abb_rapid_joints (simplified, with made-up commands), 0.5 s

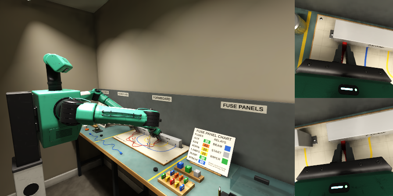R joints 79 34 -101 84 -129 55 -113, 755 -189 42, 54 0 -84, 0 -100 0, 12. L joints 94 19 -125 81 -121 46 -96, 753 111 42, 54 1 -84, 1 -100 0, 12. Torso joints 694. Base. Camera -135 -1051 563, 66 74 -13, 74 -67 -3
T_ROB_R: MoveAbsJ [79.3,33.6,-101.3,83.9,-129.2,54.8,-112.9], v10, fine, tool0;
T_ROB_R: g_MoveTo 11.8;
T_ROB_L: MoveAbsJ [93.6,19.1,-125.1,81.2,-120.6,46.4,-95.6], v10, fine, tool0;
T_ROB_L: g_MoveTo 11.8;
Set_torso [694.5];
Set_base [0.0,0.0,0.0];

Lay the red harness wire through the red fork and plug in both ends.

T_ROB_R: MoveAbsJ [79.2,33.7,-101.3,84.1,-129.5,54.5,-112.7], v10, fine, tool0;
T_ROB_R: g_MoveTo 29.8;
T_ROB_L: MoveAbsJ [93.5,19.2,-125.1,81.4,-121.4,46.2,-95.0], v10, fine, tool0;
T_ROB_L: g_MoveTo 32.3;
Set_base [-0.7,0.0,0.0];
